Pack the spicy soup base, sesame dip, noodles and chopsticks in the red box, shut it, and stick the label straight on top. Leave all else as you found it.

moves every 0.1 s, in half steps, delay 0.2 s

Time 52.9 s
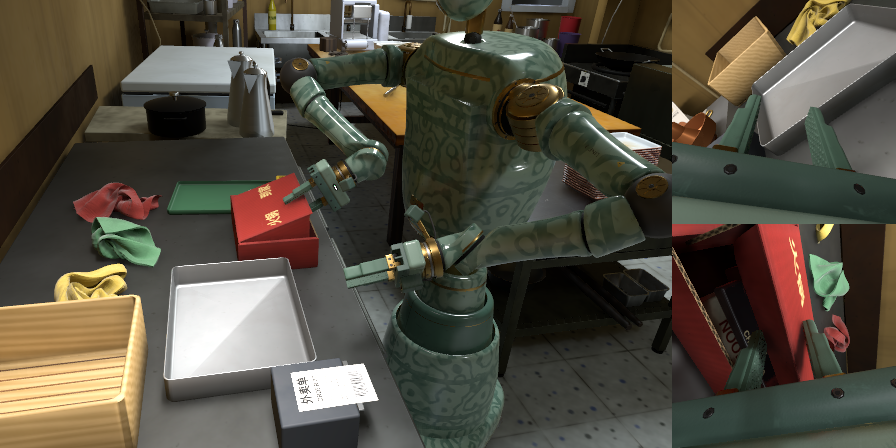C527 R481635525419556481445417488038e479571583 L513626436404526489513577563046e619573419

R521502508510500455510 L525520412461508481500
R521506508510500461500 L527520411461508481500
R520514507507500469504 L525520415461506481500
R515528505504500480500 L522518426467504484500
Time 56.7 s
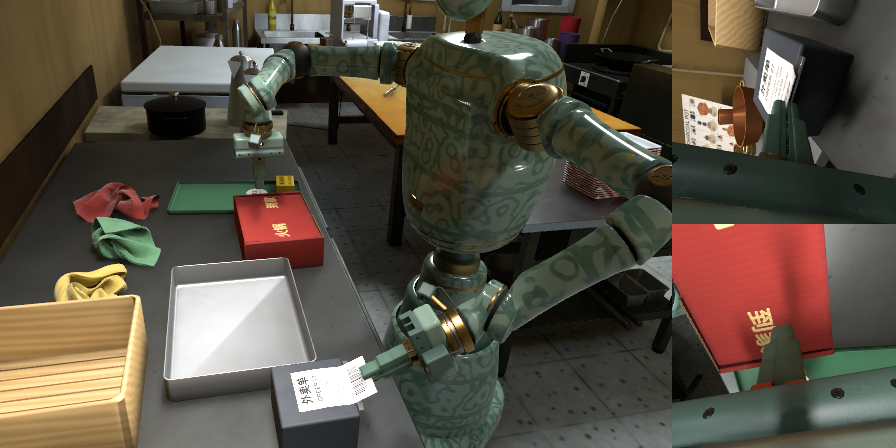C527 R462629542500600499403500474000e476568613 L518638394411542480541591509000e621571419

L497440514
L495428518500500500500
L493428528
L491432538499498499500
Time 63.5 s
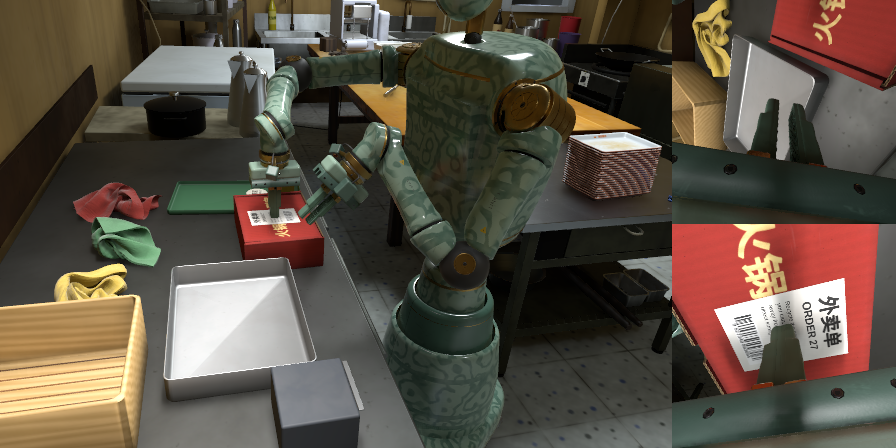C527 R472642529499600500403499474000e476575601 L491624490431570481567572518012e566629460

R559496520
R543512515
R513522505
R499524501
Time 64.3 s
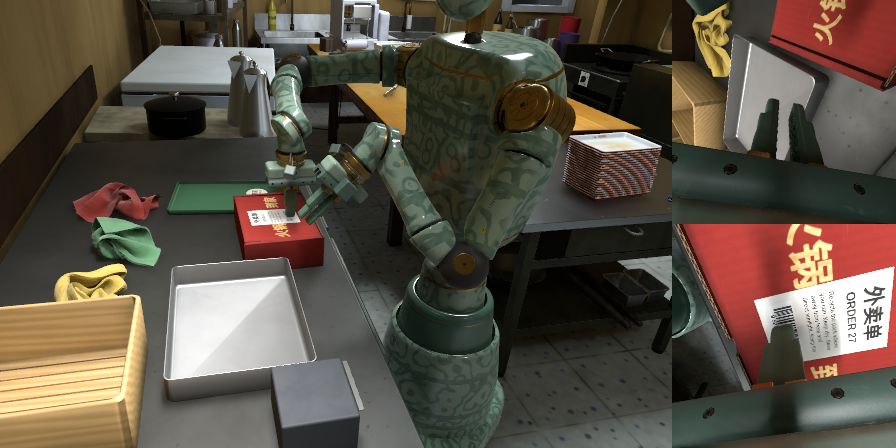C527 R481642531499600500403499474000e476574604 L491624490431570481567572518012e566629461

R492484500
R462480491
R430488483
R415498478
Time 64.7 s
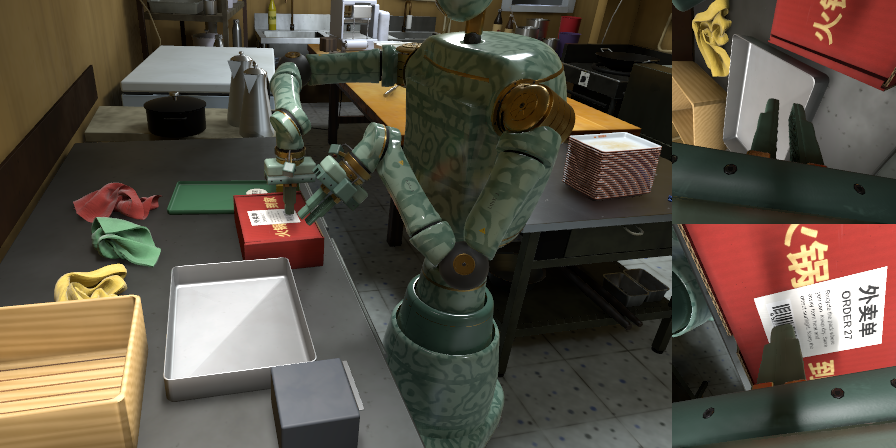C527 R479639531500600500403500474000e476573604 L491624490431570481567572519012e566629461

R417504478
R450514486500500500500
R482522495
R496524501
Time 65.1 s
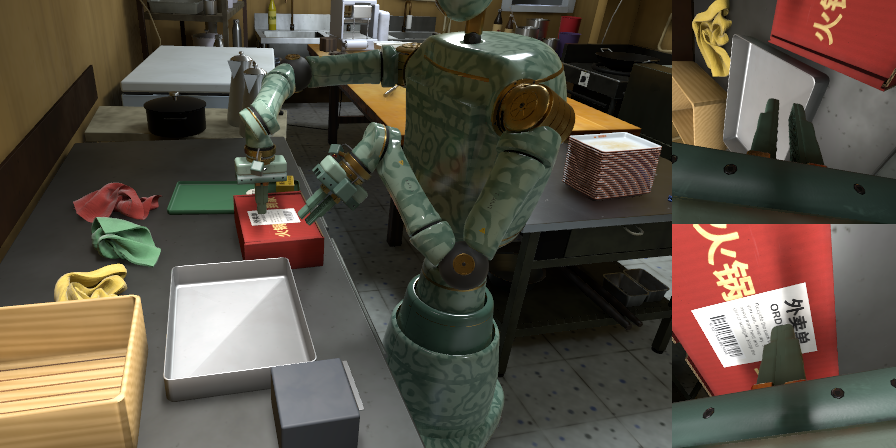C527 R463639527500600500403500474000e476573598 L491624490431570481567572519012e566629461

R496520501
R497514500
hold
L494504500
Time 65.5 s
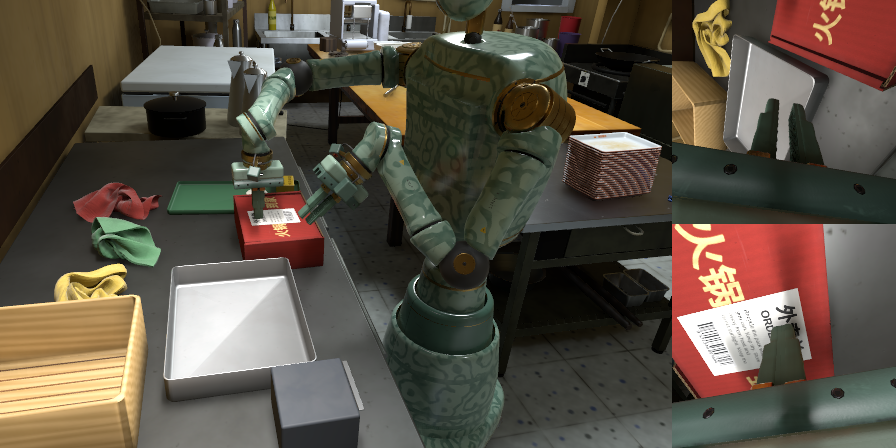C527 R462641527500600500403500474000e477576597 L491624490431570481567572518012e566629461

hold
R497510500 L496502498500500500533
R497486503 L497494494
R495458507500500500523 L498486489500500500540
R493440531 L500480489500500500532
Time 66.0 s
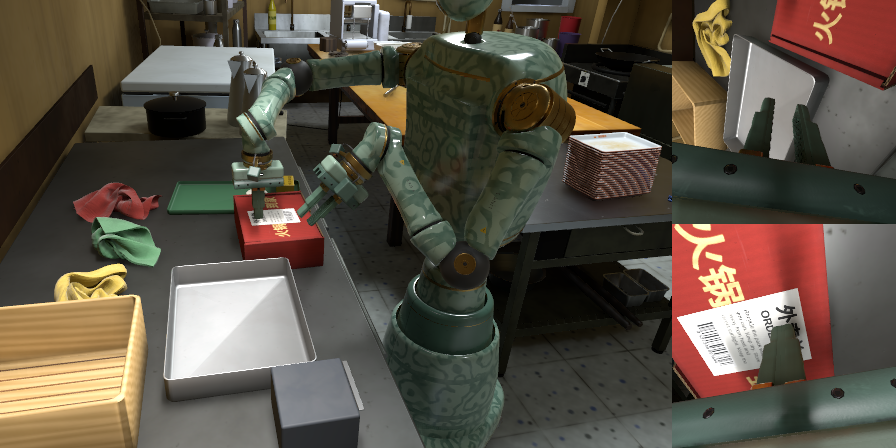C527 R463641527500600500403500474000e477576597 L491623490431570481567572518035e566629460

R489440562500500500540 L502478487499500499540
R484450586501500499534 L500480489499500499533
R481456601501500499539 L498484489
R481460607 L498490491
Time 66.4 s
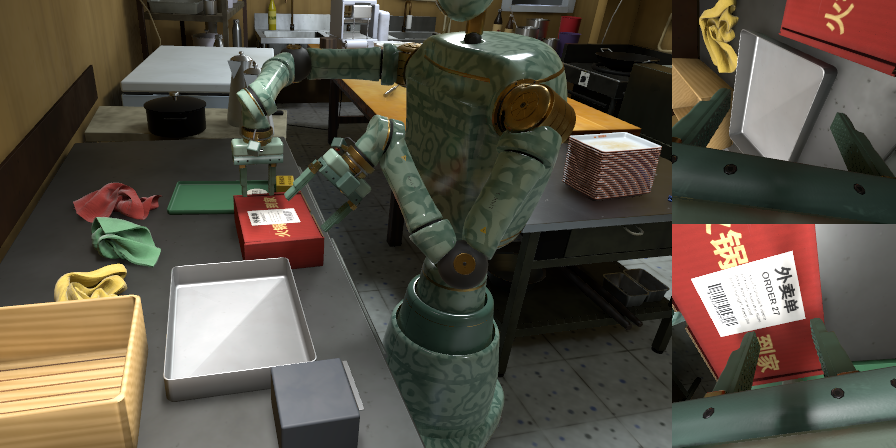C527 R461628535499600500403499474057e476569605 L492618486431570480568572518110e565628460

R484464604500500497524
R485470587
R486478565
R490490536
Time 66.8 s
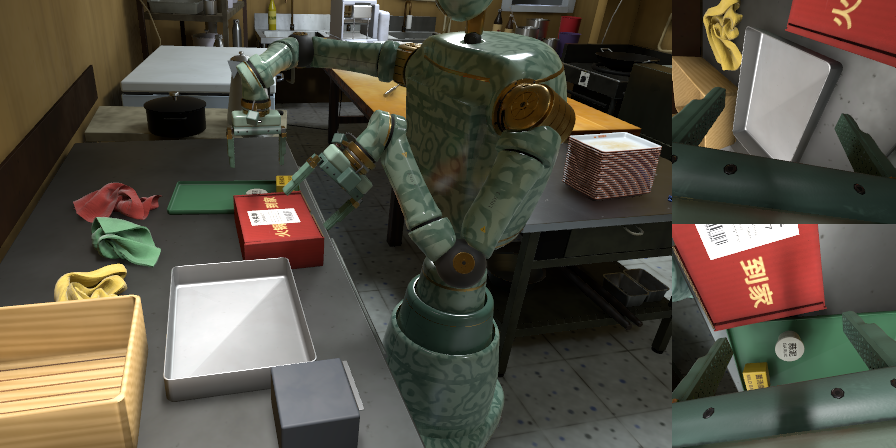C527 R459619557500600500403500474110e478563626 L492616485431570480567572518110e564627460

R495500513
hold
hold
hold
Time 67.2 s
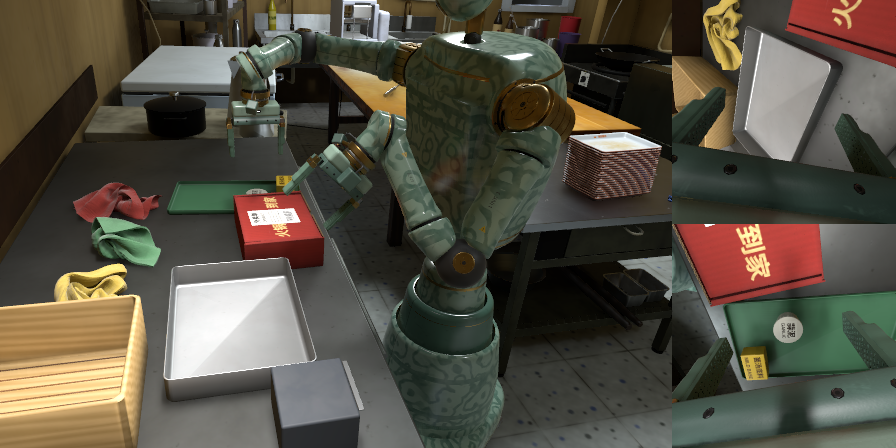C527 R458616564500600500403500474110e480562633 L492616485431570480567572518110e564627460

hold
R496504501
L497502503
R497504503
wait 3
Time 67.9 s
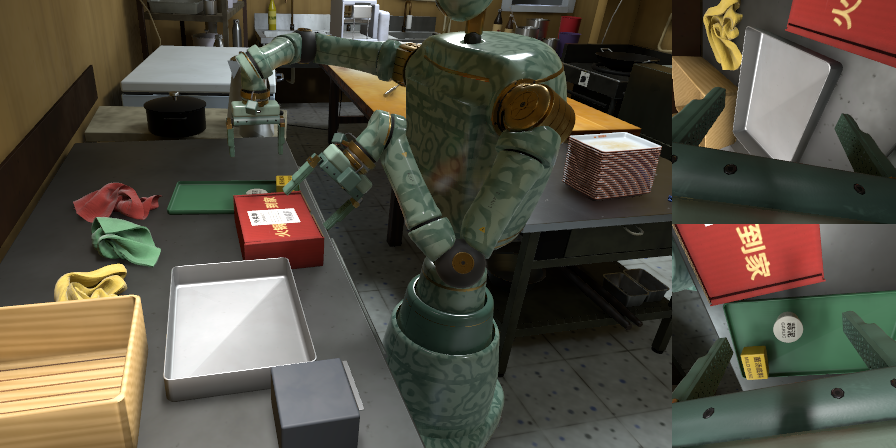C527 R458616564500600500403500474110e480562633 L492616485431570480567572518110e564628460

hold
hold
hold
hold
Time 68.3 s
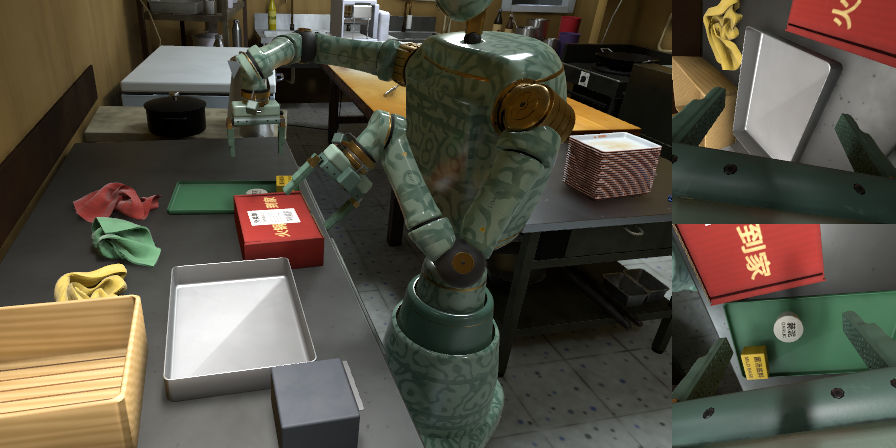C527 R458616564500600500403500474110e480562633 L492616485431570480567572518110e564628460

hold
hold
hold
hold
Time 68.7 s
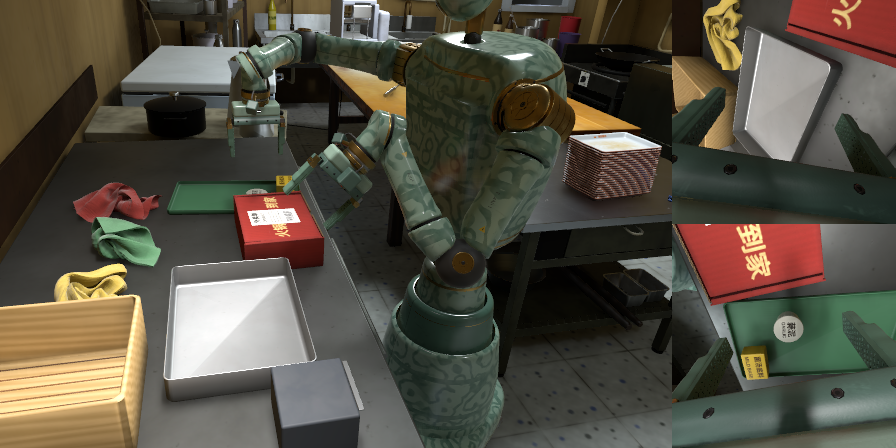C527 R458616564500600500403500474110e480562633 L492616485431570480568572518110e564628460

done
